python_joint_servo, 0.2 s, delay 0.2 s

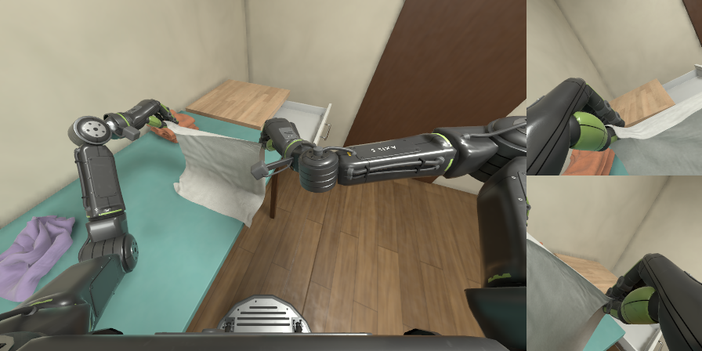R joints 98 35 -102 128 10 -68 103, 505 -2 1053, 57 32 -76, 75 19 64, 0, tips 15 40 126, 22 50 125, 4 48 126, -13 47 122, -27 49 109. L joints 37 24 12 92 56 -66 -21, 631 304 1040, 55 -35 -76, -74 22 -63, 0, tips 13 -41 125, 20 -51 126, 3 -49 125, -13 -47 122, -28 -49 109. Torso joints 395. Base. Head 0 48. Camera 102 1 1362, 67 0 -74, 0 -100 0
right.servo_j([1.704, 0.617, -1.785, 2.232, 0.176, -1.190, 1.804])
right.gripper.move(0.000)
right.move_thumb(0.015, 0.040, 0.126)
right.move_index(0.022, 0.050, 0.125)
right.move_middle(0.004, 0.048, 0.126)
right.move_ring(-0.013, 0.047, 0.122)
right.move_little(-0.027, 0.049, 0.109)
left.servo_j([0.653, 0.414, 0.201, 1.608, 0.982, -1.157, -0.369])
left.gripper.move(0.000)
left.move_thumb(0.013, -0.041, 0.125)
left.move_index(0.020, -0.051, 0.126)
left.move_middle(0.003, -0.049, 0.125)
left.move_ring(-0.013, -0.047, 0.122)
left.move_little(-0.028, -0.049, 0.109)
torso.move(0.395)
base.move(0.000, 0.000, 0.000)
head.move(0.001, 0.837)

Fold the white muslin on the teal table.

right.servo_j([1.617, 0.656, -1.823, 2.135, 0.001, -1.076, 1.842])
right.move_thumb(0.017, 0.062, 0.117)
right.move_index(0.019, 0.037, 0.120)
right.move_middle(0.005, 0.042, 0.122)
left.servo_j([0.660, 0.351, 0.174, 1.493, 0.985, -1.027, -0.484])
left.move_thumb(0.017, -0.061, 0.117)
left.move_index(0.019, -0.037, 0.121)
left.move_middle(0.004, -0.044, 0.123)
left.move_ring(-0.013, -0.048, 0.122)
torso.move(0.394)
